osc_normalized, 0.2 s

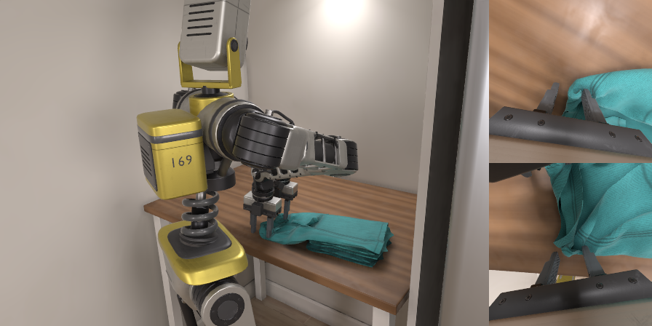R 227 162 825, -5 9 -99, 59 -80 -10, 44. L 335 241 826, -6 8 -99, 59 -80 -10, 44. Base. Camera -268 -852 1424, 39 87 -31, 90 -42 -6

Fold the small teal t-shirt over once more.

[-0.005, -0.002, 0.081, 0.000, 0.000, 0.000, 0.20, -0.002, 0.002, 0.076, -0.006, -0.001, 0.037, 0.20, 0.000, 0.000, 0.000]
